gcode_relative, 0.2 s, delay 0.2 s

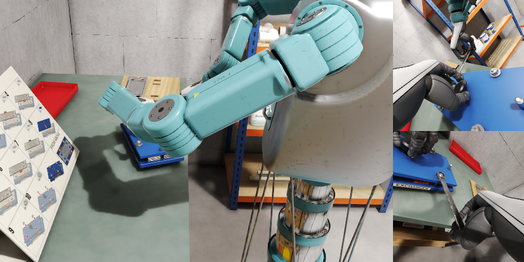R 416 -176 41, 1 0 -100, 99 -13 1, 0, tips 20 37 107, 20 49 107, 7 44 68. L 488 1 70, 1 -28 -96, -1 96 -28, 16, tips 24 -36 122, 30 -67 126, 4 -66 125. Base. Camera 52 929 635, 26 -84 -49, -95 -32 5

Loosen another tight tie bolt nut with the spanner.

T1 G91 G1 X0.8 Y-1.7 Z0.1 A0.1 B0.1 C0.6 S0.1
T2 G91 G1 X0.0 Y0.0 Z0.0 A0.0 B0.0 C0.0 S0.0
